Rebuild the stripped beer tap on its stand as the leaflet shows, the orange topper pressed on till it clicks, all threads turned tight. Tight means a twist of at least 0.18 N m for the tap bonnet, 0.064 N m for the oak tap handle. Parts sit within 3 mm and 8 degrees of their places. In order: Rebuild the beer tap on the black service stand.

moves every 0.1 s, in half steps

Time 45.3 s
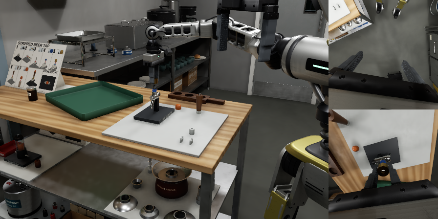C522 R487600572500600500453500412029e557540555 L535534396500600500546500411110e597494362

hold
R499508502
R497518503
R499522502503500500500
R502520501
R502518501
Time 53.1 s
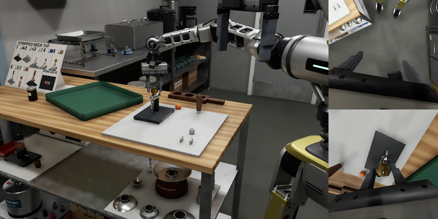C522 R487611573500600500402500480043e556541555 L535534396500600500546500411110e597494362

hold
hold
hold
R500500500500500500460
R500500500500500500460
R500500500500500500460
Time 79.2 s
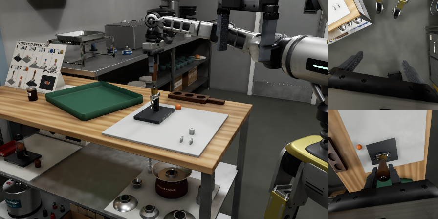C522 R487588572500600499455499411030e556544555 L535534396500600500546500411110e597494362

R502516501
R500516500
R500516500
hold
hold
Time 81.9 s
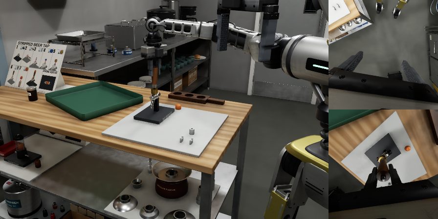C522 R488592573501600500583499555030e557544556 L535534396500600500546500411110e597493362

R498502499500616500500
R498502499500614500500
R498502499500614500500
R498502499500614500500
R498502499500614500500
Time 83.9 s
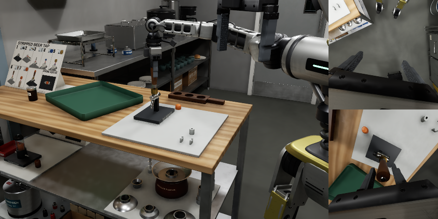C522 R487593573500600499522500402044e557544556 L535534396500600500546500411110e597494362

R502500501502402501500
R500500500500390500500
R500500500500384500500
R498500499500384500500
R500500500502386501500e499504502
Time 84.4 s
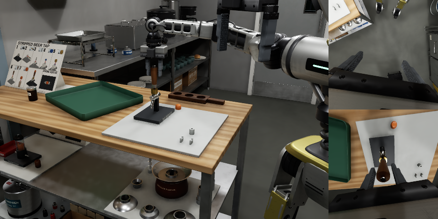C522 R487592573500600500597500477044e557543556 L535534396500600500546500411110e597494362

R500500500502386501500
R500500500500384500500
R500500500500384500500
R500500500500384500500
R500500500500386500500
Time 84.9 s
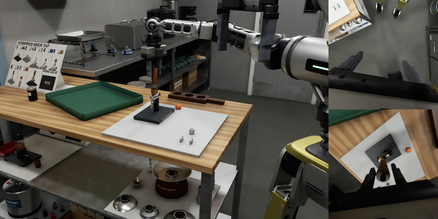C522 R487592573500600500565500576044e557544556 L535534396500600500546500411110e597494362

R500500500500386500500
R500500500502384501500
R500500500502384501500e500504503
R500500500500386500500
R500500500500386500500
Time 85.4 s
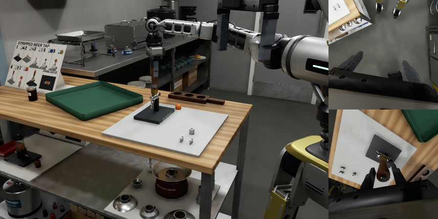C522 R487592573500600500463500593044e557544556 L535534396500600500546500411110e597494362

R500500500500384500500
R500500500500384500500
R500500500500386500500
R500500500500386500500
R500500500500394500500
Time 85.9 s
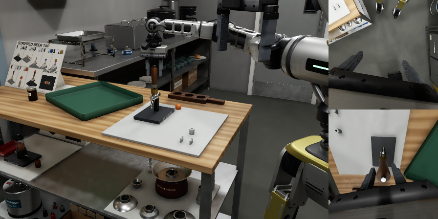C522 R487593573500600500401500510044e557544556 L535534396500600500546500411110e597494362

R500500500500412500500
R500500500500442500500
R500500500500474500500
hold
hold
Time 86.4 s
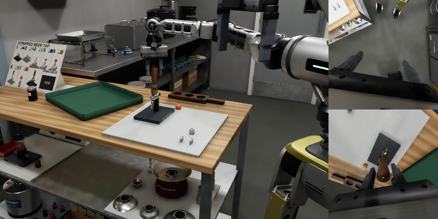C522 R487592573500600500403500474044e557543556 L535534396500600500546500411110e597494362

R500500500500502500460
R500500500500502500460
R500500500500500500469
hold
R500500500500504500500
R500500500500530500500e499508502
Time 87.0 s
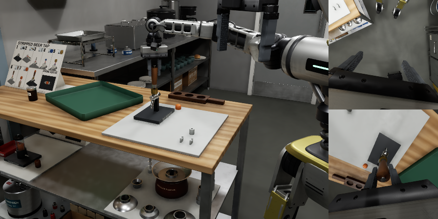C522 R487592573500600500403500476030e557543556 L535534396500600500546500411110e597494362

R500500500500560500500
R500500500500586500500
R500500500500606500500
R500500500500614500500
R500500500500614500500
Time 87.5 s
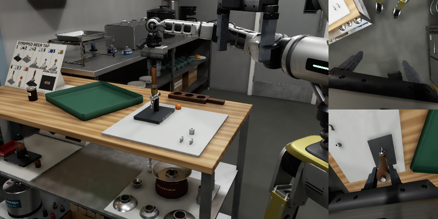C522 R487592573500600500411500546030e557544556 L535534396500600500546500411110e597494362

R500500500500614500500
R500500500500614500500
R500500500500616500500
R500500500500616500500
R500500500500614500500e497504500
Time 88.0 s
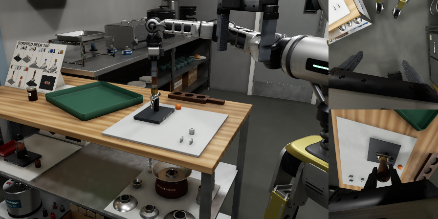C522 R487593573500600500511500599030e557543556 L535534396500600500546500411110e597494362

R500500500498614499500
R500500500498616499500
R500500500500616500500
R500500500500614500500
R500500500500614500500
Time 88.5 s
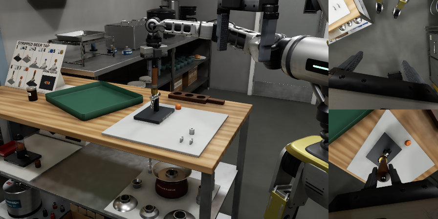C522 R487593573500600500593500537030e557544556 L535534396500600500546500411110e597494362

R500500500500616500500e502504501
R500500500500616500500
R500500500500614500500
R500500500500614500500
R500500500500616500500
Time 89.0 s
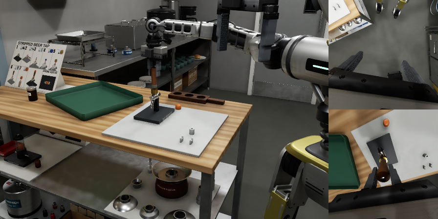C522 R487593573500600500576500435030e557544556 L535534396500600500546500411110e597494362

R500500500498612499500
R500500500498596499500
R500500500500574500500
R501500498500542500500
hold
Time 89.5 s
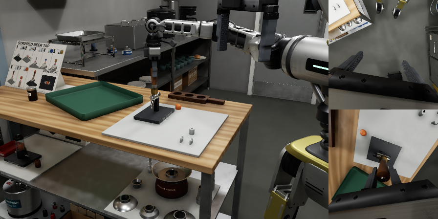C522 R487593573500600500508500400030e557543556 L535534396500600500546500411110e597494362

R500500500500502500500
hold
R500500500500500500515
hold
hold
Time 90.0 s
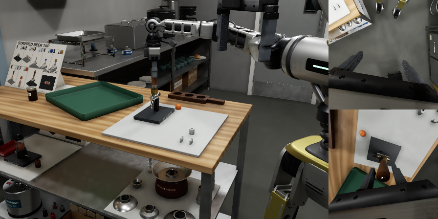C522 R487593573500600500507500400045e557543556 L535534396500600500546500411110e597494362

hold
R500500500500496500500
R500500500500470500500e499510502
R500500500500440500500
R500500500500414500500
R500502500500396500500
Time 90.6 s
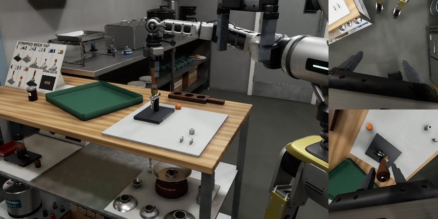C522 R487593573500600500546500411045e557544556 L535534396500600500546500411110e597494362

R500500500500388500500
R500500500500386500500
R500500500500386500500
R500500500500386500500
R500500500502384501500
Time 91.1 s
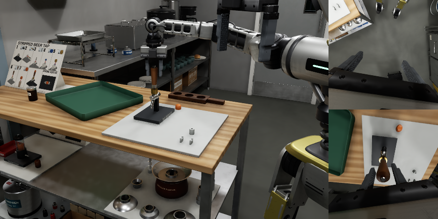C522 R487593573500600500600500499045e557544556 L535534396500600500546500411110e597494362

R500500500502384501500
R500500500500386500500
R500500500500386500500
R500500500500386500500e502508501
R500500500500386500500
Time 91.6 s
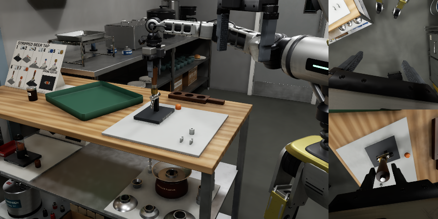C522 R488593573500600500548500588045e557544556 L535534396500600500546500411110e597494362

R498500499500386500500
R500500500500386500500
R500500500500386500500
R502500501500386500500
R500500500499386502500
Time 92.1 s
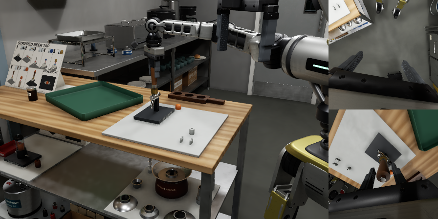C522 R487593573500600500445500583045e557544556 L535534396500600500546500411110e597494362

R500500500499386502500
R500500500502386501500
R500500500502388501500
R500500500500404500500
R500500500500426500500
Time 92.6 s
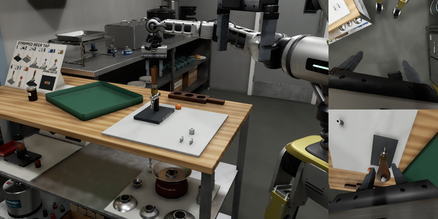C522 R487593573500600500400500496045e558543556 L535534396500600500546500411110e597494362

R500500500500458500500
hold
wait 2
R500500500500500500460
R500500500500500500460
R500500500500500500460
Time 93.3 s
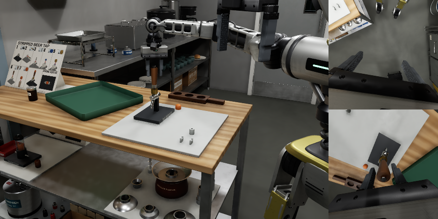C522 R488593573500600500403500477045e558543556 L535534396500600500546500411110e597494362

hold
R500500500500500500460
hold
R500500500500516500500e496512502
R500500500500544500500
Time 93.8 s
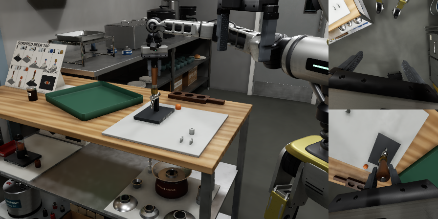C522 R488593573500600500402500479030e558544556 L535534396500600500546500411110e597494362

R500500500500574500500
R500500500500596500500
R500500500500610500500
R500500500500614500500
R500500500500614500500
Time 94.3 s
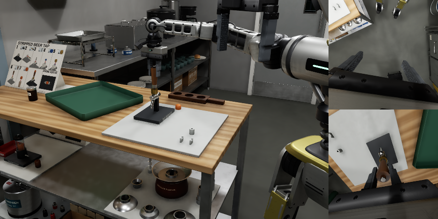C522 R487593573500600500425500566030e557544556 L535534396500600500546500411110e597494362

R500500500500614500500
R500500500500614500500
R500500500498614499500
R500500500498614499500
R500500500500614500500
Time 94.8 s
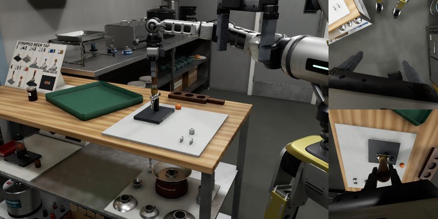C522 R487593573500600500512500599030e557544556 L535534396500600500546500411110e597494362

R500500500500616500500
R500500500500616500500e499508502
R500500500500614500500
R500500500500614500500
R500500500498614499500
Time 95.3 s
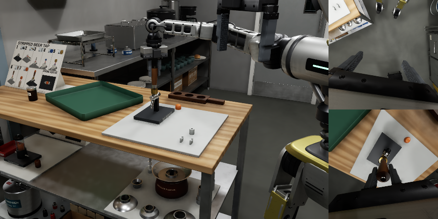C522 R487593573500600500597500525030e557544556 L535534396500600500546500411110e597494362

R500500500498614499500
R500500500500614500500
R501500498500614500500
R500500500500614500500
R500500500498614499500
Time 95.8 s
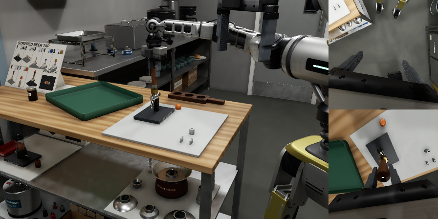C522 R487593573500600500568500427030e557544556 L535534396500600500546500411110e597494362

R500500500498606499500
R500500500500588500500
R500500500500558500500
R500500500500526500500
hold
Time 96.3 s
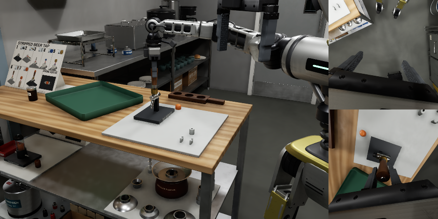C522 R487593573500600500507500400030e557543556 L535534396500600500546500411110e597494362

hold
R500500500500500500515
hold
hold
hold
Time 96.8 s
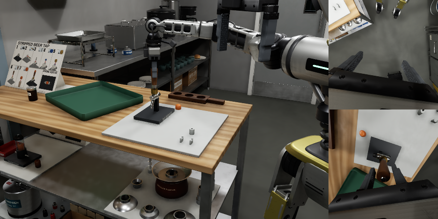C522 R487593573500600500507500400045e557543556 L535534396500600500546500411110e597494362

R500500500500494500500
R500500500500470500500
R500500500500442500500e502508501
R500500500500416500500
R498500499500396500500
